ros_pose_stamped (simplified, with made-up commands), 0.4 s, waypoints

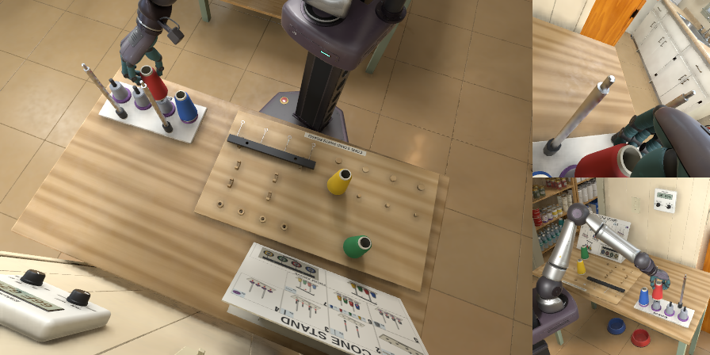R 554 -217 182, 0 1 -100, 96 -29 0, 37, tips 15 20 124, 21 73 126, 4 73 125, -12 67 122, -27 69 109. Base. Camera 764 361 871, -27 -20 -94, -65 76 2
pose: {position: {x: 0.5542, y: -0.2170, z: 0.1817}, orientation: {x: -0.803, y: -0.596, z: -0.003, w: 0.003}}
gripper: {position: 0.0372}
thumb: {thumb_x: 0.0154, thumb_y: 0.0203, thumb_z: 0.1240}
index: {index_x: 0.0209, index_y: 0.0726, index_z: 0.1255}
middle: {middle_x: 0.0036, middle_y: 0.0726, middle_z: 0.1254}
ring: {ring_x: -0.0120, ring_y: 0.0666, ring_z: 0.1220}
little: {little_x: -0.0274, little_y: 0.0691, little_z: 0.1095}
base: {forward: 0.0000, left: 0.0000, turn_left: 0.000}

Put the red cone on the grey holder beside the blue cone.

pose: {position: {x: 0.5544, y: -0.2169, z: 0.1403}, orientation: {x: -0.803, y: -0.596, z: -0.005, w: -0.001}}
gripper: {position: 0.0227}
thumb: {thumb_x: 0.0162, thumb_y: 0.0342, thumb_z: 0.1211}
index: {index_x: 0.0203, index_y: 0.0640, index_z: 0.1238}
middle: {middle_x: 0.0040, middle_y: 0.0670, middle_z: 0.1237}
ring: {ring_x: -0.0120, ring_y: 0.0673, ring_z: 0.1221}
little: {little_x: -0.0274, little_y: 0.0689, little_z: 0.1095}
base: {forward: -0.0001, left: 0.0001, turn_left: 0.000}
